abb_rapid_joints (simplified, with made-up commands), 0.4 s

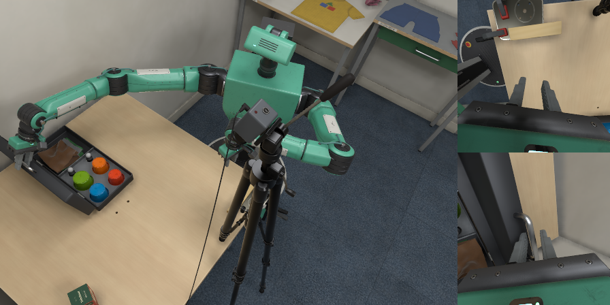R joints 101 66 -82 47 -101 73 -87, 687 -792 267, 50 -21 -84, 78 -32 54, 24. L joints 109 12 -90 108 -70 88 -31, 423 -62 226, -1 0 -100, 79 -61 -1, 30. Torso joints 472. Base. Camera 1241 -16 1418, -58 -4 -81, -22 97 11
T_ROB_R: MoveAbsJ [100.6,65.7,-82.0,46.9,-101.1,72.8,-87.2], v10, fine, tool0;
T_ROB_R: g_MoveTo 23.9;
T_ROB_L: MoveAbsJ [109.3,11.6,-89.8,108.4,-70.4,87.8,-30.9], v10, fine, tool0;
T_ROB_L: g_MoveTo 29.8;
Set_torso [471.7];
Set_base [0.0,0.0,0.0];

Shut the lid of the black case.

T_ROB_R: MoveAbsJ [100.6,65.7,-82.0,47.0,-101.1,72.9,-87.2], v10, fine, tool0;
T_ROB_R: g_MoveTo 17.5;
Set_base [0.2,-0.1,0.0];
